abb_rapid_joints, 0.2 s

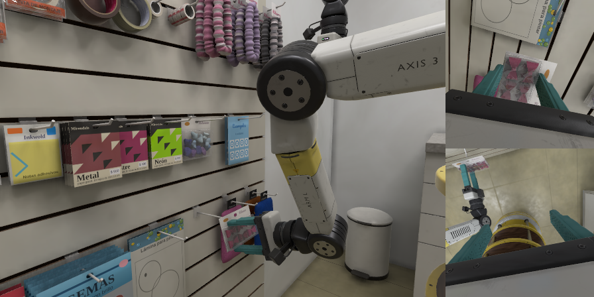R joints -6 15 -2 105 -10 61 9, 541 -158 1062, 0 0 -100, 0 -100 0, 110. L joints 11 88 16 102 -2 -83 65, 712 60 667, 96 0 -29, 29 3 96, 62. Camera 280 621 1009, 64 -76 -14, -76 -65 -2
T_ROB_R: MoveAbsJ [-5.7,14.8,-1.8,105.4,-10.0,60.7,8.9], vmax, fine, tool0;
T_ROB_R: g_MoveTo 110.0;
T_ROB_L: MoveAbsJ [10.8,88.4,16.3,102.3,-2.4,-82.6,64.5], vmax, fine, tool0;
T_ROB_L: g_MoveTo 61.9;

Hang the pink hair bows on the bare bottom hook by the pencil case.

T_ROB_R: MoveAbsJ [-5.7,14.9,-1.8,105.3,-10.0,60.7,8.9], vmax, fine, tool0;
T_ROB_L: MoveAbsJ [10.8,89.2,16.1,100.9,-2.6,-81.8,64.7], vmax, fine, tool0;
T_ROB_L: g_MoveTo 56.8;
